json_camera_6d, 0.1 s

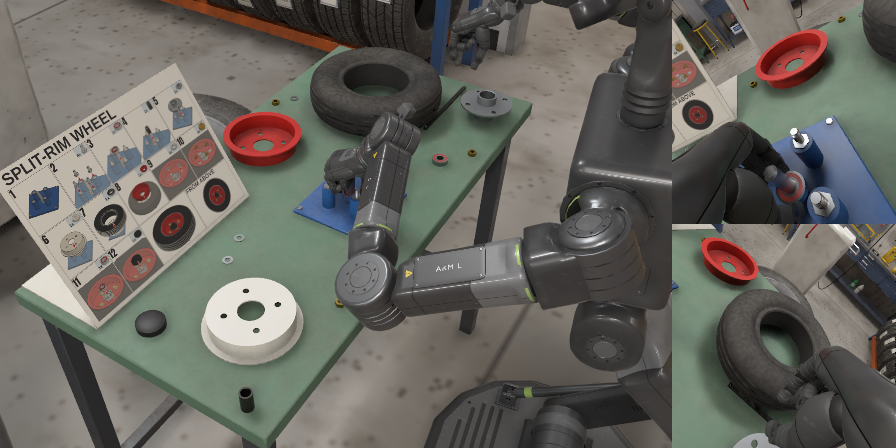R 284 -354 1569, 0 75 66, -92 -26 29, 11, tips 15 28 125, 15 65 125, 6 43 73, -10 40 66, -21 39 60. L 29 -67 1440, 7 64 76, 90 30 -33, 18, tips 15 -24 125, 15 -68 126, 7 -45 63, -10 -42 56, -22 -42 51. Base. Camera 940, 0 -75 -66
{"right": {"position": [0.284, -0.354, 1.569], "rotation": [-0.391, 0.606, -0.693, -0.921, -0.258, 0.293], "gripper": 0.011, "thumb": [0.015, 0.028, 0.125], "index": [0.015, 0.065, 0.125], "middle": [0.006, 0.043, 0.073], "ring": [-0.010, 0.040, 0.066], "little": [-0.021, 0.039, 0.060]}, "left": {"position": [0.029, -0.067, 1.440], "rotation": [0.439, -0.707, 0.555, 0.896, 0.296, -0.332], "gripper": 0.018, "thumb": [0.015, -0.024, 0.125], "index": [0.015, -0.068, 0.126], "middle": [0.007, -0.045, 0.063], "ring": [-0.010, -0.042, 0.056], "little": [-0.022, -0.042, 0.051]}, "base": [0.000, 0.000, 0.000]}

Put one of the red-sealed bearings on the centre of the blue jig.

{"right": {"position": [0.284, -0.354, 1.569], "rotation": [-0.391, 0.606, -0.693, -0.921, -0.257, 0.294], "gripper": 0.010, "thumb": [0.015, 0.028, 0.124], "index": [0.015, 0.065, 0.125], "middle": [0.006, 0.043, 0.074], "ring": [-0.010, 0.040, 0.066], "little": [-0.021, 0.039, 0.059]}, "left": {"position": [0.029, -0.067, 1.441], "rotation": [0.439, -0.707, 0.555, 0.896, 0.294, -0.333], "gripper": 0.019, "thumb": [0.015, -0.023, 0.125], "index": [0.015, -0.069, 0.126], "middle": [0.007, -0.045, 0.063], "ring": [-0.010, -0.042, 0.056], "little": [-0.021, -0.041, 0.051]}, "base": [0.000, 0.000, 0.000]}
